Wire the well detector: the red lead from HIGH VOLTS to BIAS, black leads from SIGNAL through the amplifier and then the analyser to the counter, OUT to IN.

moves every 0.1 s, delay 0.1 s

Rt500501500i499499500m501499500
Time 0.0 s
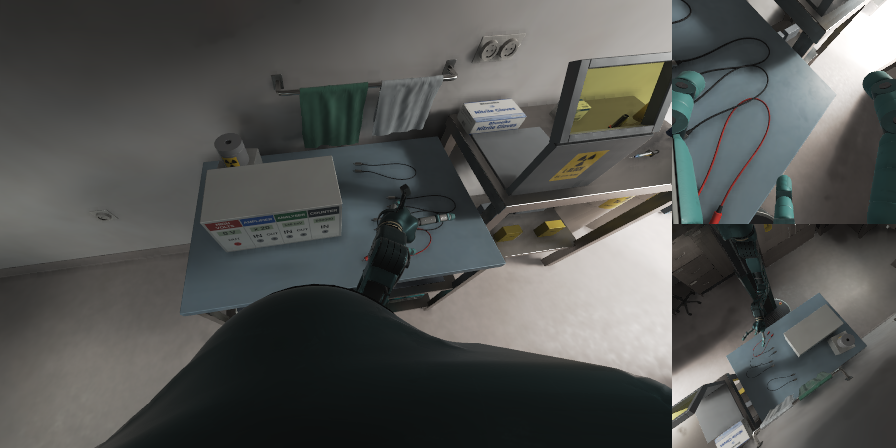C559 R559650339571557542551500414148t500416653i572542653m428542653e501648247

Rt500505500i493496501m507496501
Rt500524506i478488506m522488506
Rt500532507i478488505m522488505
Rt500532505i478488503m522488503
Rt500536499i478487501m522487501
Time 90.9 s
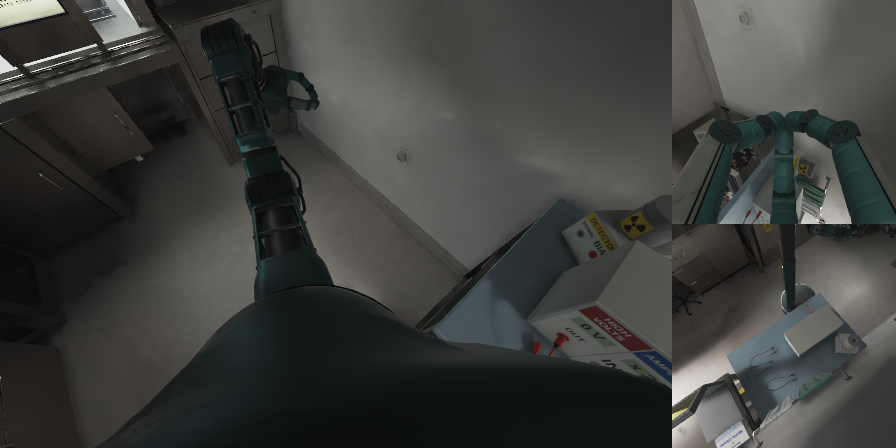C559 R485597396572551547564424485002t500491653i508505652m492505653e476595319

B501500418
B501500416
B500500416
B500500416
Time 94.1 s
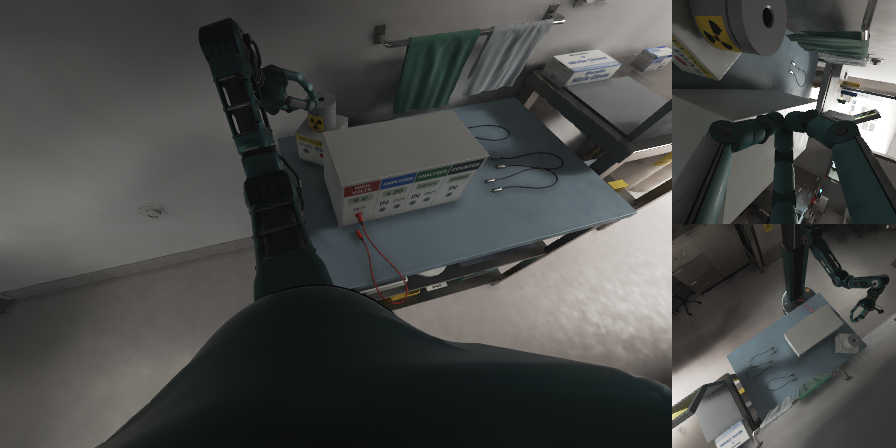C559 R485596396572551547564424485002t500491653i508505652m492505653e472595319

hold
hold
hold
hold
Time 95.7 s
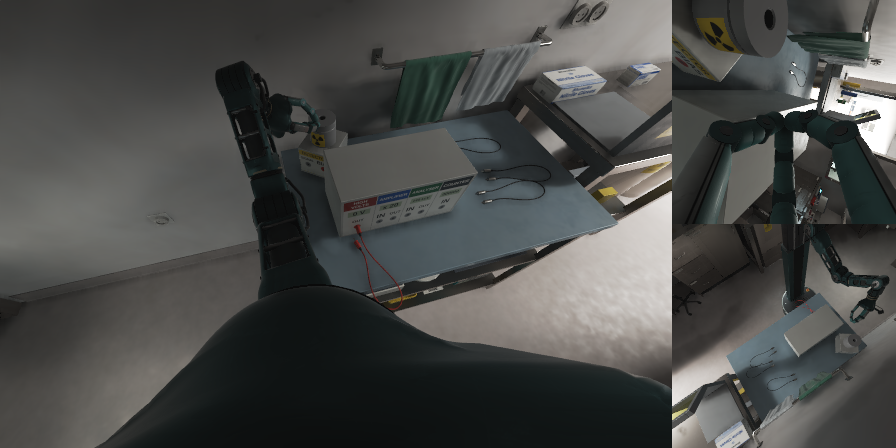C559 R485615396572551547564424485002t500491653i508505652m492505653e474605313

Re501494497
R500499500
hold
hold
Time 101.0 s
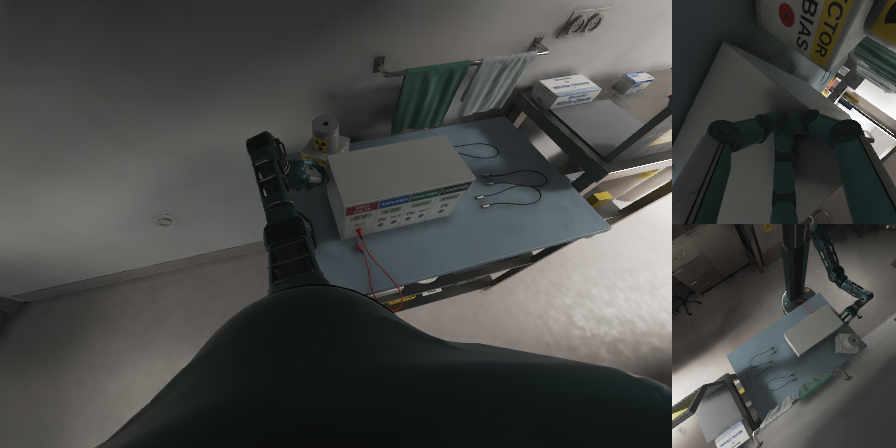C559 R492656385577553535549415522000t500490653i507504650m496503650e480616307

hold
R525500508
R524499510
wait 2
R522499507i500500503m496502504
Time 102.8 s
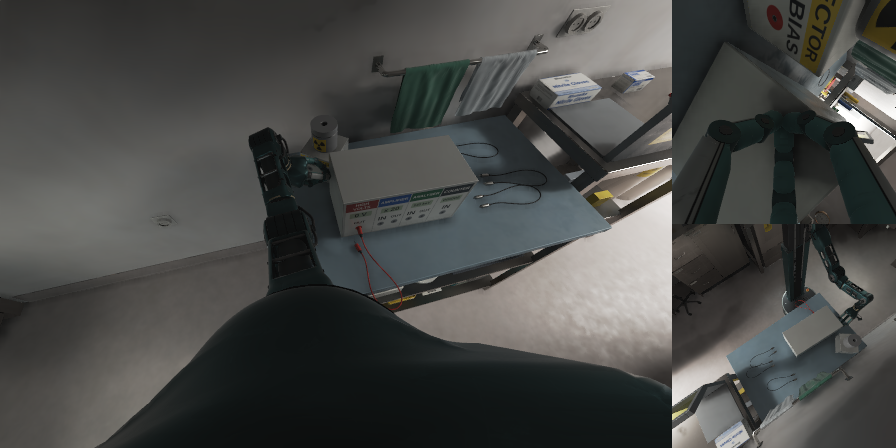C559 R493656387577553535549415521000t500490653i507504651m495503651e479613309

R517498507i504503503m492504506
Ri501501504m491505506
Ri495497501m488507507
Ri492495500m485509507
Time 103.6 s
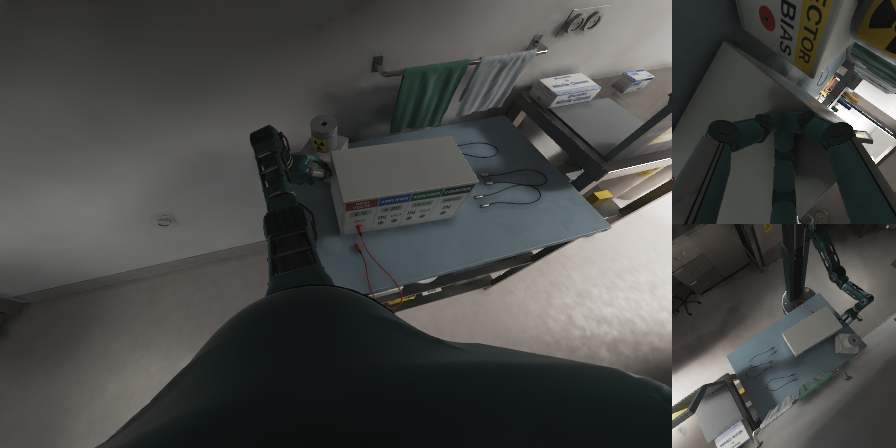C559 R494655389577553534549415521000t500490653i506503653m494503652e480611311

hold
hold
hold
hold
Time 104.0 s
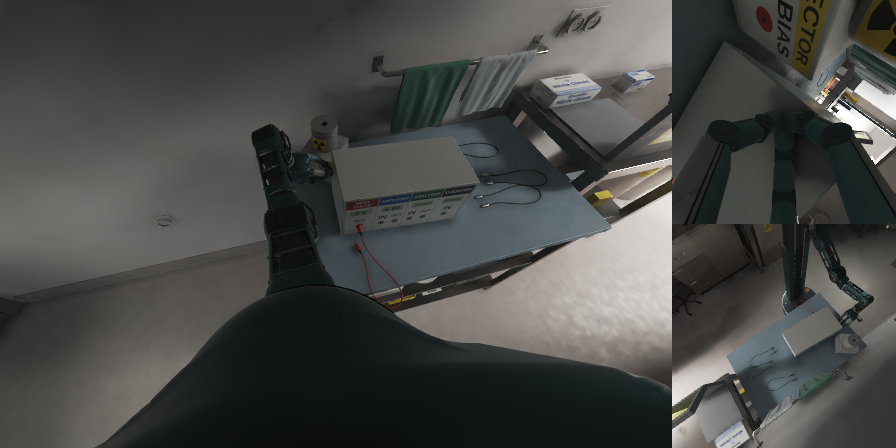C559 R495655390577553534549415521000t500490653i506503653m494503652e480610311

R518499504
R519499506
R518499505500501499500
R518498504
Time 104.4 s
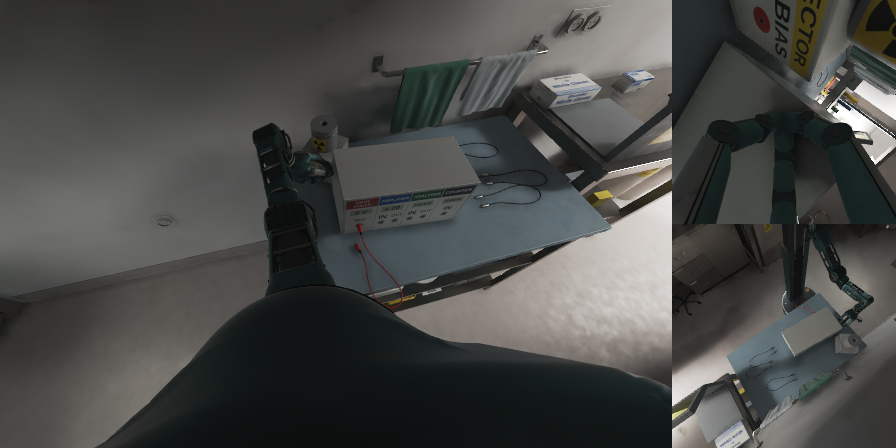C559 R496655391577553534549415521000t500490653i506503653m494503652e480609312

Ri501501499m497502501
Rm495503501
Ri502501499m494504502
R517498504i502501500m491505504
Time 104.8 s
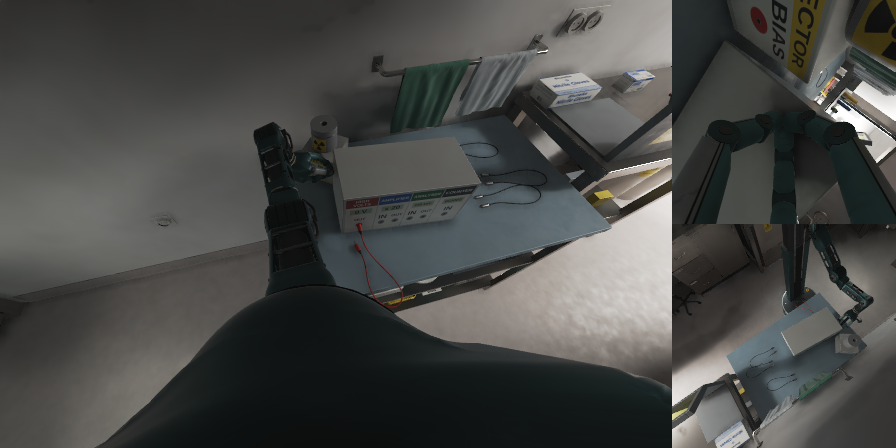C559 R496655391577553534549415522000t500490653i507504652m495503650e480609312

R517498505m489506506
R517498505i501501502m488507507
Ri501501503
Ri498499502
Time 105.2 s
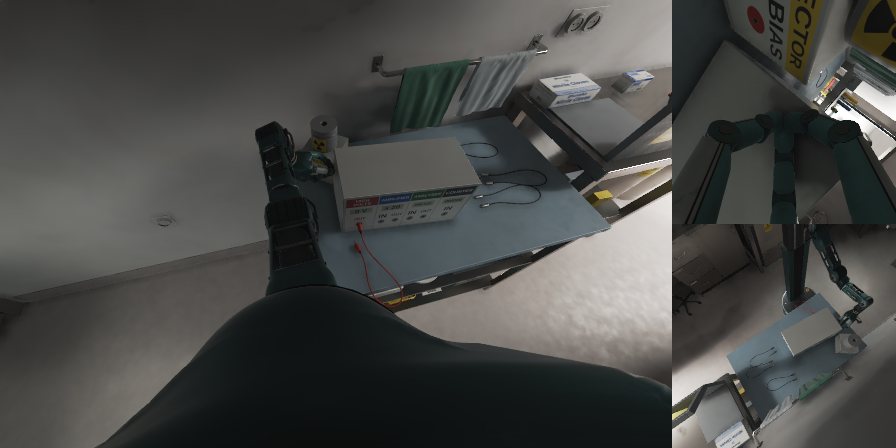C559 R497655392577553534549415522000t500490653i508504651m495503650e481607313

hold
hold
R517499500
R518499499
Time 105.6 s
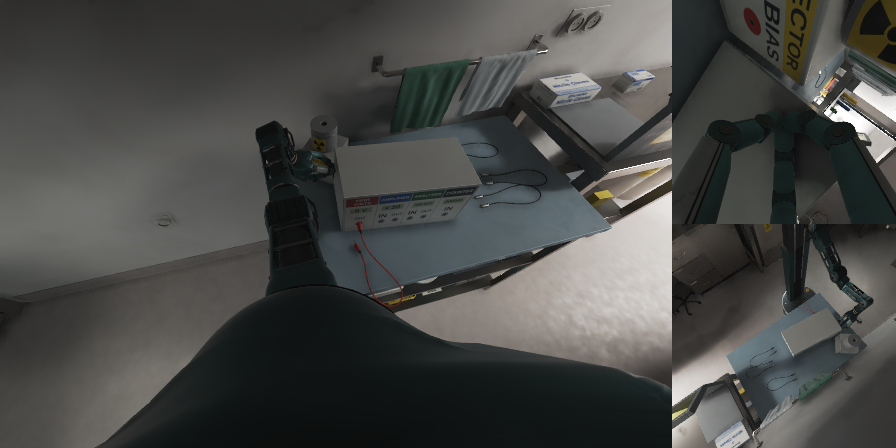C559 R497655393577553535549415522000t500490653i507504653m495503651e481607313

hold
R517499498i501500499m496502502
Rm495503503
Rm493504504
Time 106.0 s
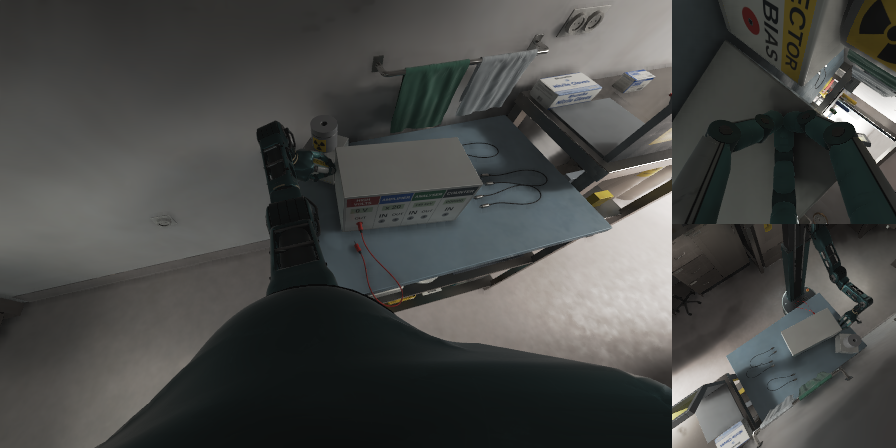C559 R498655392577553535548415522000t500490653i508504652m495503651e481608312

R515499499m490506506
R516499499i499499501m488507507
R517498499i498499501m486508507
hold
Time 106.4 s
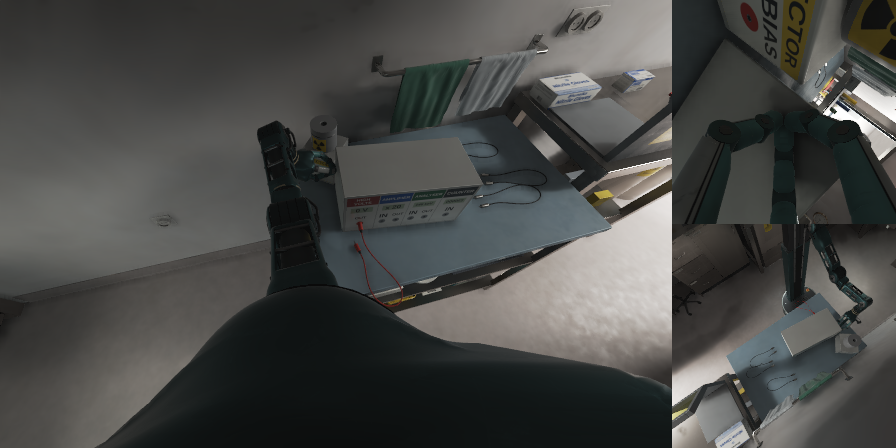C559 R498655392577553535548415522000t500490653i508505652m496502651e481608312

hold
R518498499
R518498499
Rm497502502
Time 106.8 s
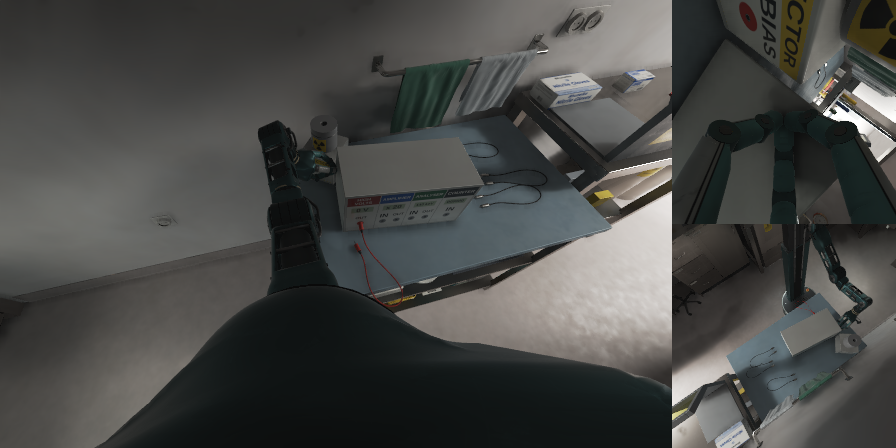C559 R498655393577553535549415522000t500490653i508505653m495503651e482609312

Rm494503502
R517498498i497498499m492505503
Rm489506504
Ri496498499m487507506
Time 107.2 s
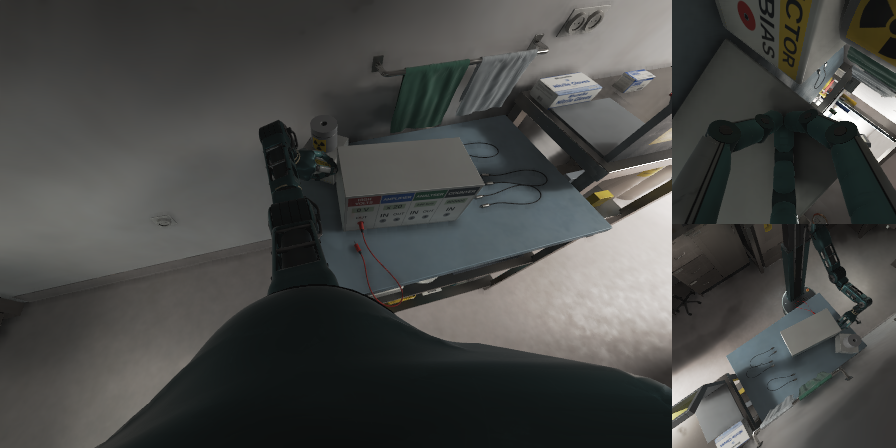C559 R499655393577553535549415522000t500490653i508505653m495503651e482609312

R517498498i496497499m486508507
R517498499
hold
hold
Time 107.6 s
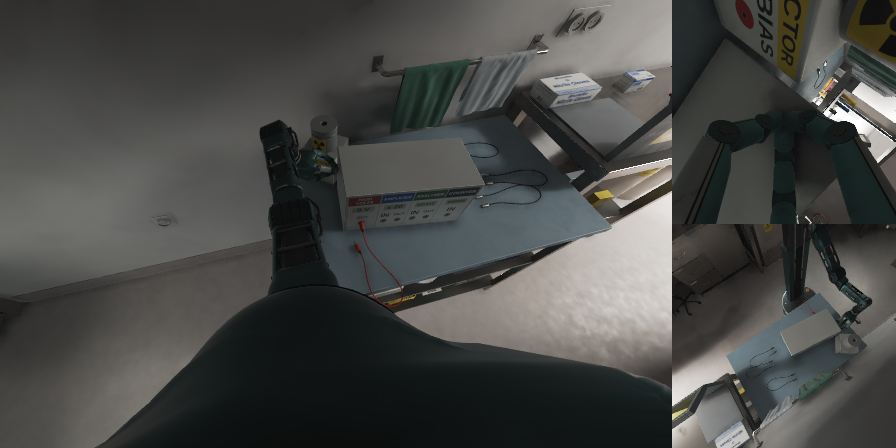C559 R499655393577553535548415522000t500490653i508504653m495503651e482608312

hold
hold
R508499497
R499499496
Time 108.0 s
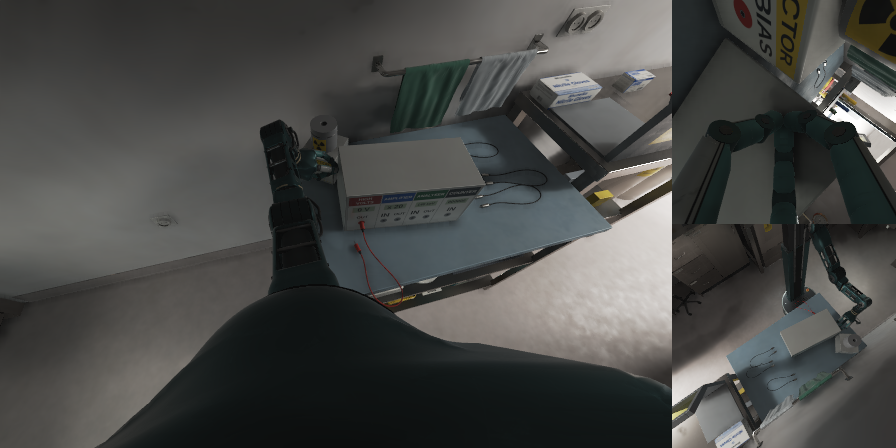C559 R499654393578553535548415522000t500490653i508504653m494503651e481608313

R491500496i500500499m498501501
R487500497m499500501
R488500498m504498499
R493500499m503498499
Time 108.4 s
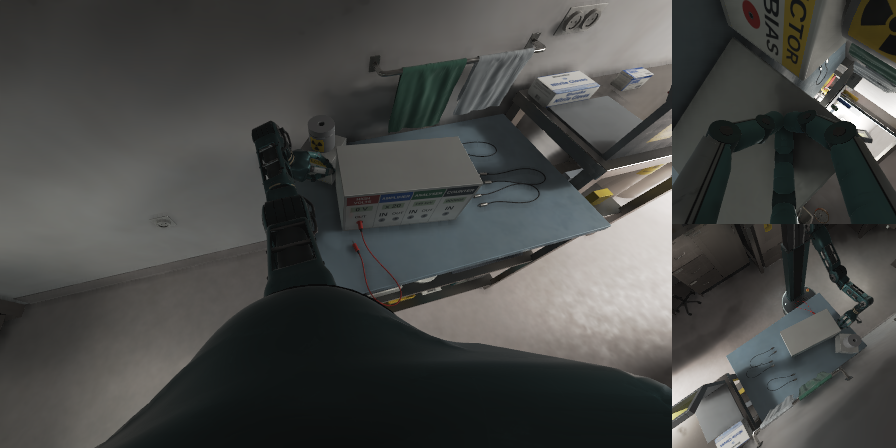C559 R493654392578553534548415521002t500491653i508504652m491505654e477607313

R498500500
hold
R498500500
R484500497501498500500
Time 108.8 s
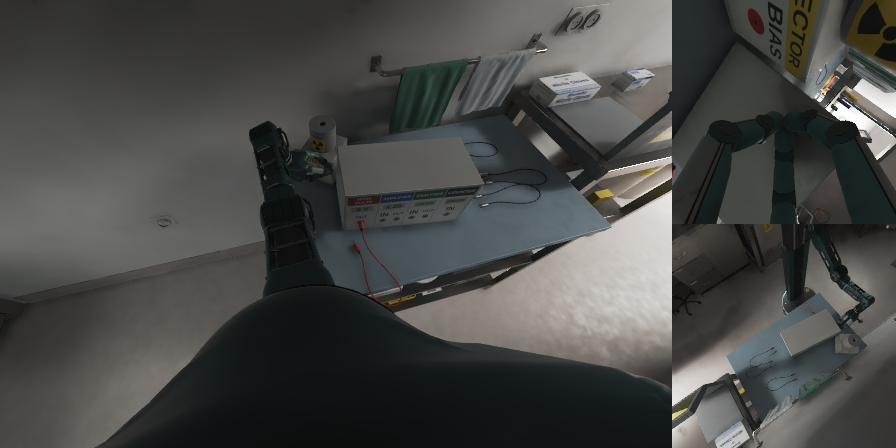C559 R493655391578553534548415521002t500491653i508505652m492505653e476606313

R467501493503497499500
R457502486505495498500
R455503480507492498500
R458505473508491499500
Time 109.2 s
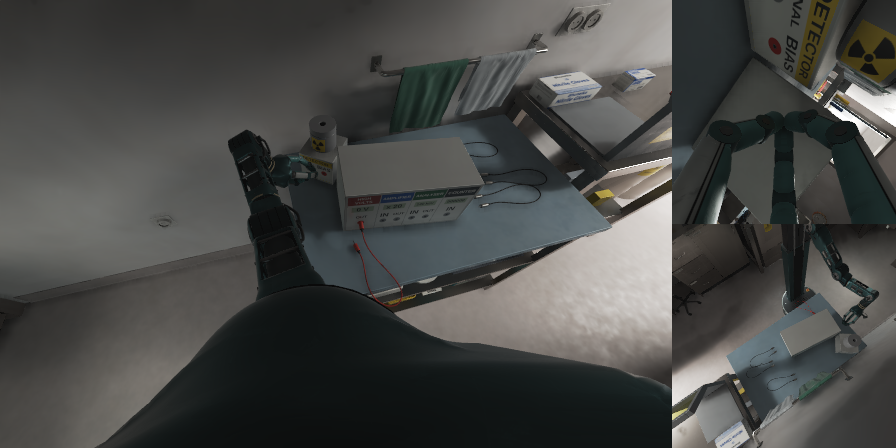C559 R476655386576549544545413519002t500491653i508505652m492505653e470614305

R462506467508490499500
R470507461508488499500
R480508457506486500500
R495510456504484500500
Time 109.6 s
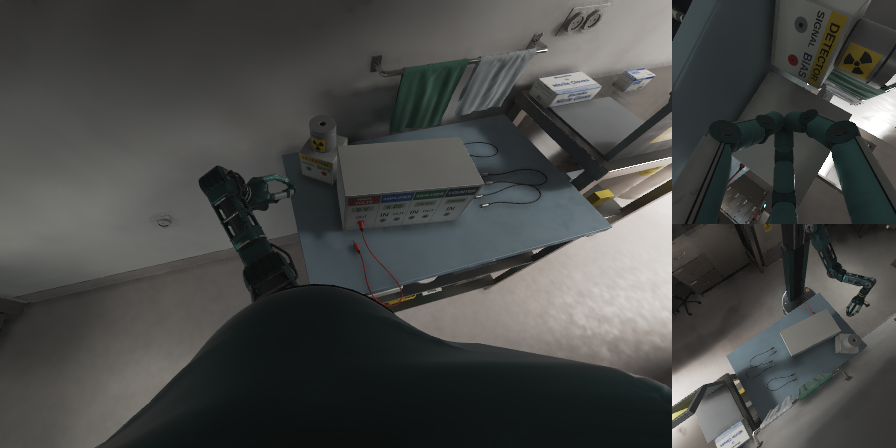C559 R462659367564542564541411518002t500491653i508505652m492505653e470631285

R510510457501483499500
R522510464498483498500
R530510471496484498500
R534511477495484498500
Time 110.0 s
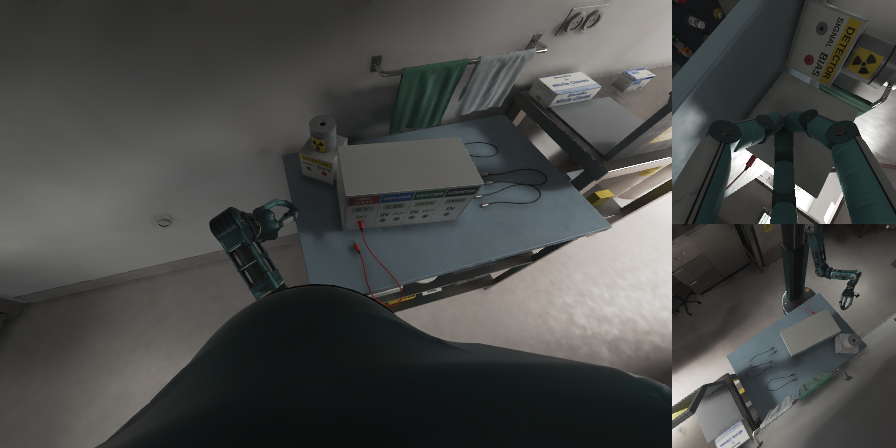C559 R470663354548543576534411529002t500491653i508505652m492505653e484644265

R534511481493484498500
R534510483493485497500
R532510485493485498500
R530510486493484498500
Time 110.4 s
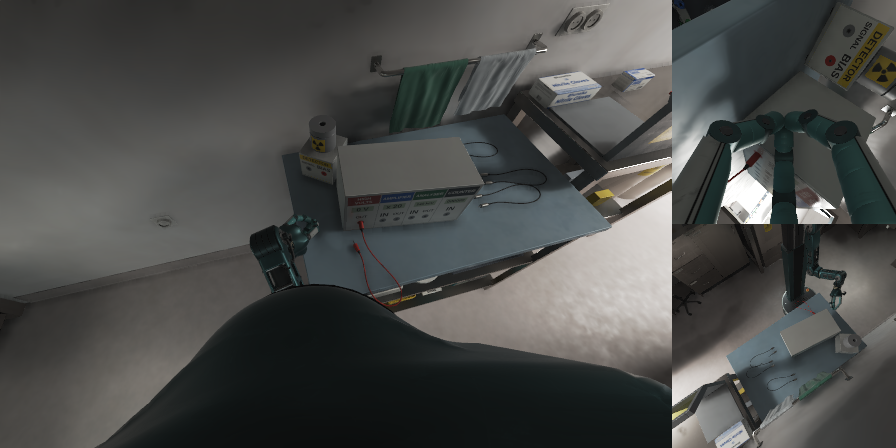C559 R486668346528551581521414547002t500491653i508505652m492505653e496648251

R529509486493484498500
R526509486493484499500
R524509487494484500500
R523509488495483500500
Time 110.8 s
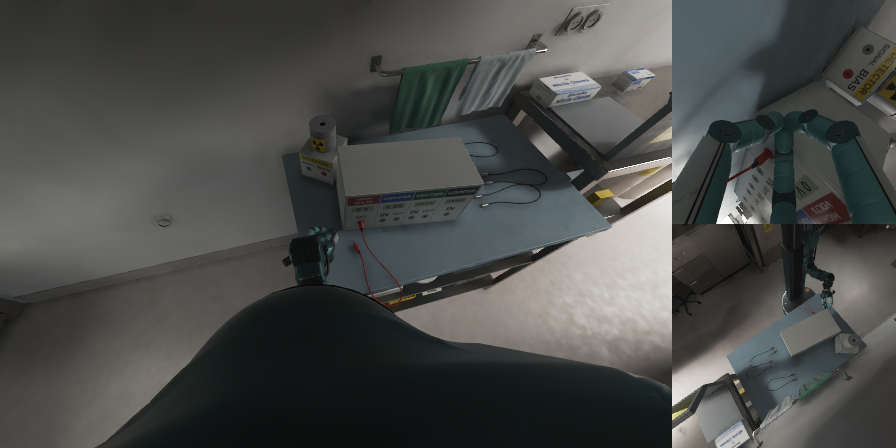C559 R497672340508559581507419558002t500491653i508505652m492505653e500648243

R523508488496483500500
R523507488497483500500
R522506489497483500500
R523505490497482500500
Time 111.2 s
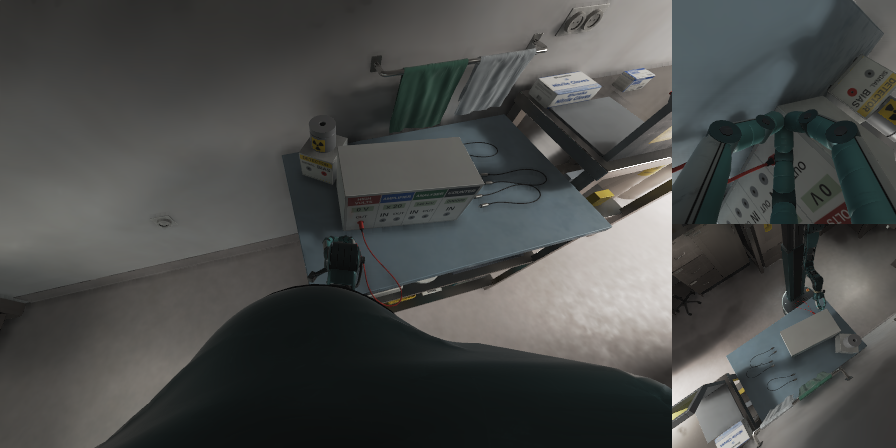C559 R505675335489562578493421562002t500491653i508505652m492505653e499648240

R524504492498483499500
R522504493499485498500
R518503494499488498500
R510501497499494499500
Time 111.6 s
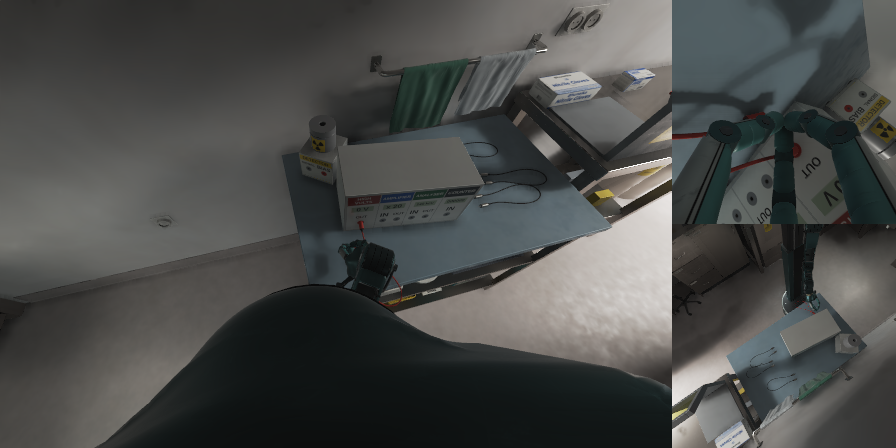C559 R514677332473564572478423560002t500491653i508505652m492505653e500648244

hold
hold
hold
R500500500500500500500
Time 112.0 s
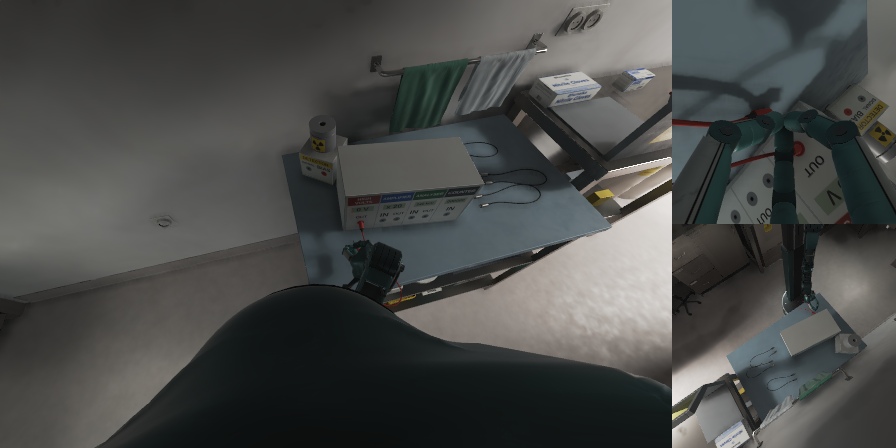C559 R515677332472564572477423560002t500491653i508505652m492505653e500648245

Rt500521484i509505499m491505499
Rt500531475
Rt500530473i510506500m491505499
Rt500522471i507504501m493504500
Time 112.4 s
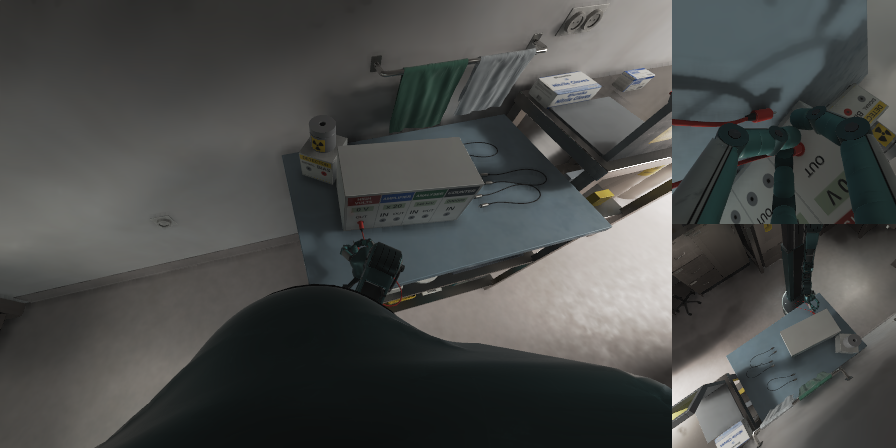C559 R515677331472564572477423560021t500519631i516509652m484509652e500648245

Rt500511480
Rt500504484
Rt500500494
Rt500499496
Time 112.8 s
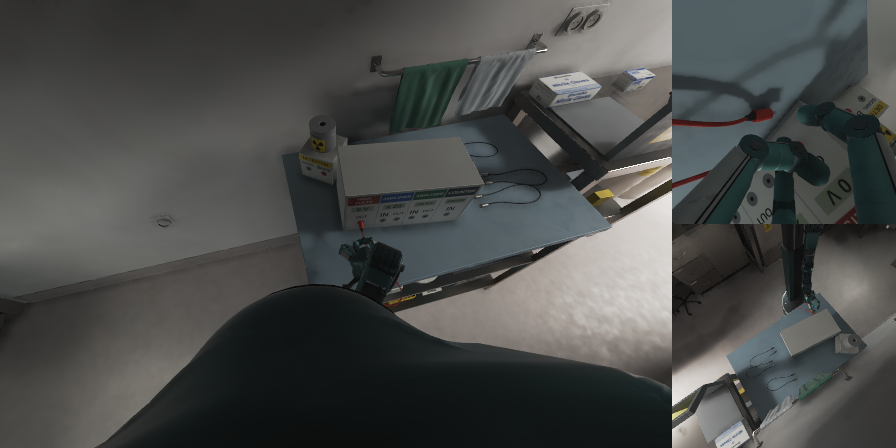C559 R515677331472564572477423560034t500529606i520512653m480512652e500648245

Rt500499496
Rt500499495
hold
Rt500500498
hold
R502503502
R506508506500501500500t500500501
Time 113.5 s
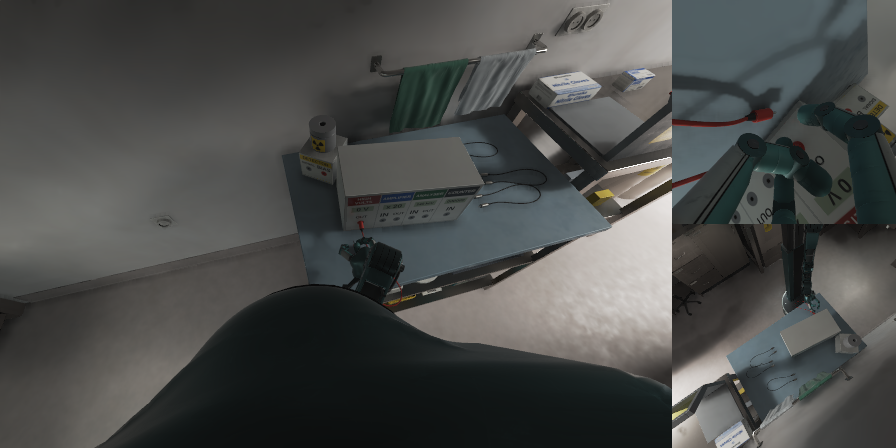C559 R515677332472564572477423560034t500529603i520512653m480512652e500648245

R508511508
R509511509500501500500t500501502
R507512507500501500500t500501502
R503514503t500501502
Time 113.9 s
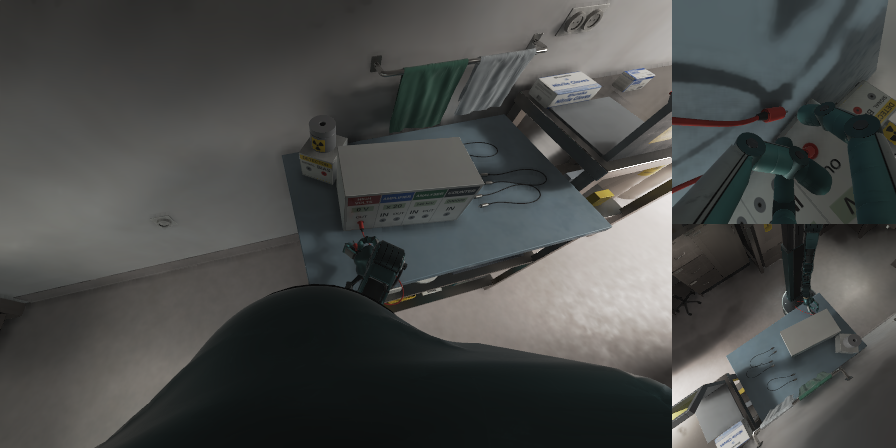C559 R519682335473564572478423560034t500529605i520512653m480512652e502648247

R501513500
R500510500
R500507500
R500505500
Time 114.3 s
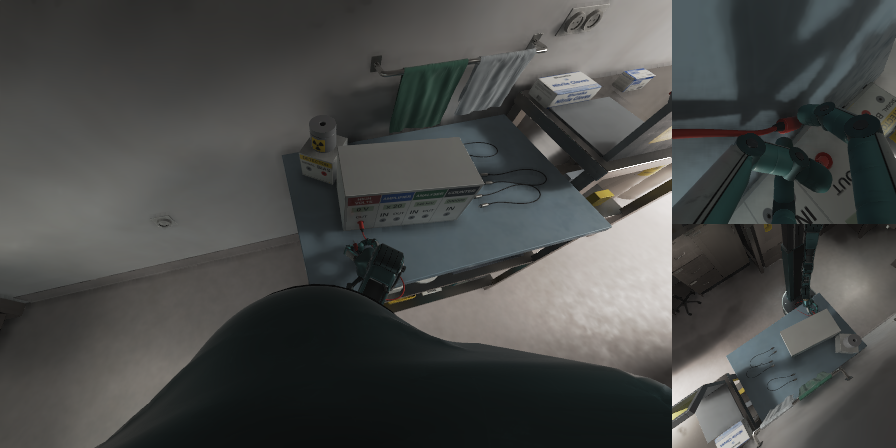C559 R519687336473564572478423560035t500530606i520512653m480512652e501648247

R500503500
hold
hold
hold
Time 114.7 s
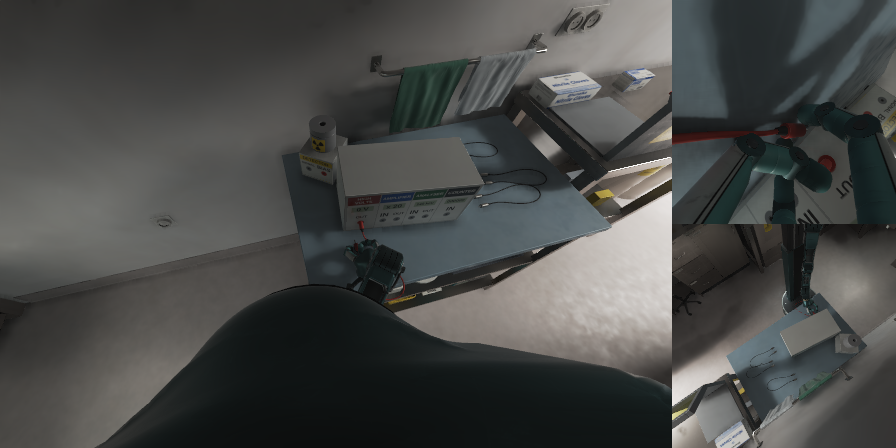C559 R519687336473564572478423560035t500530606i520512653m480512652e501648246

hold
hold
hold
hold
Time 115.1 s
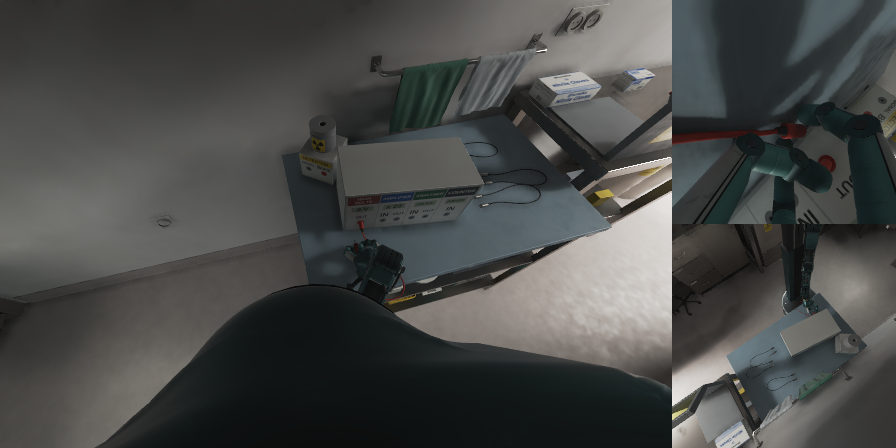C559 R519687335473564572478423560035t500530606i520512653m480512652e501648246

hold
Ri501501500m506496501
Ri491495500m516491493
Ri482489490m501499499
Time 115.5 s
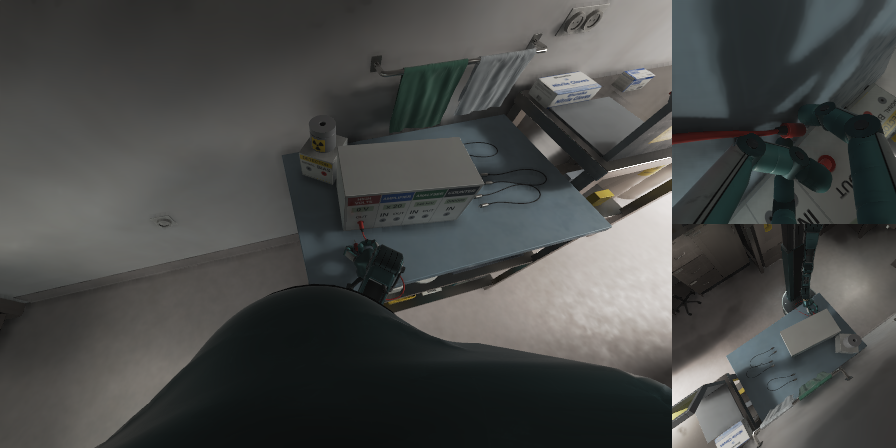C559 R519687336474564572478423560032t500530606i520511653m483510653e501648247

Ri482489490m512493497
Ri482490489m518490488
Ri483490488m518490488
Ri483490488m517490488
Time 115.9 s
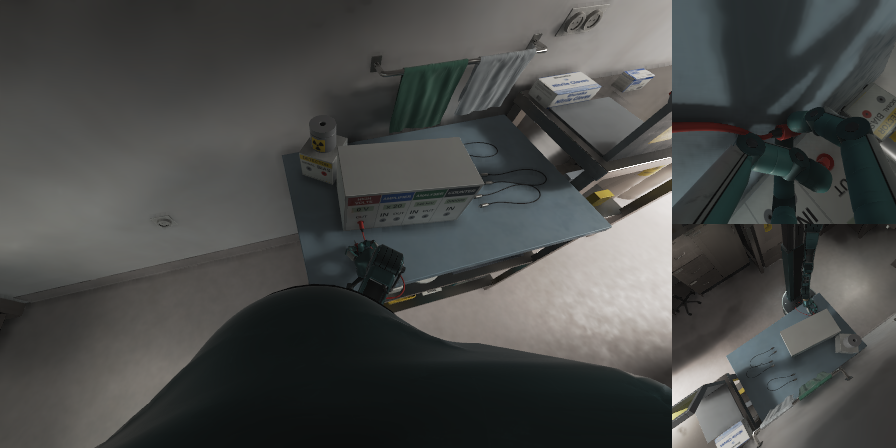C559 R519687336473563573478423560022t500530606i511506649m486508651e501648247

hold
hold
R500498500
R500493500
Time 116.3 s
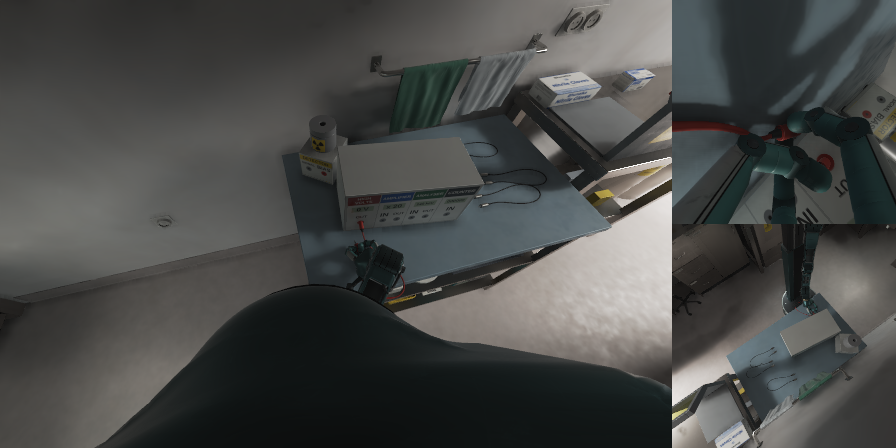C559 R519687335473564572478423560022t500530606i510506648m486508651e501648247

R500488501
R500485500
R500485500
R500487501
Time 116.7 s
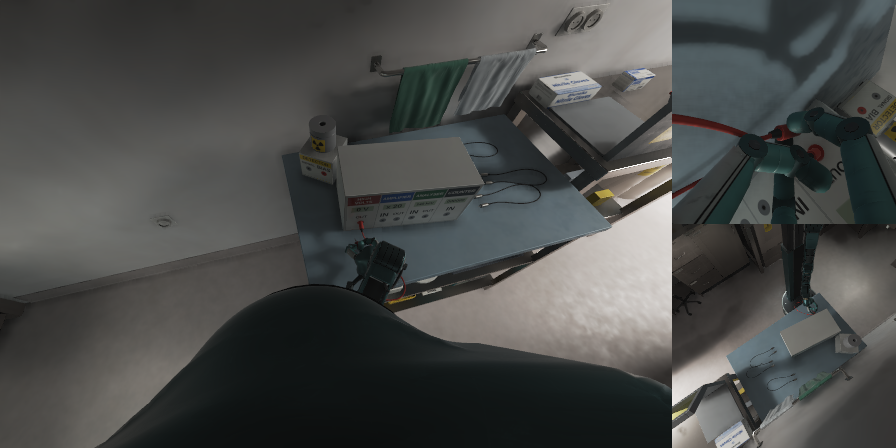C559 R519680335473564572478423560022t500530606i510506648m486508651e502648248

R500490501
R500493500
hold
R500499500
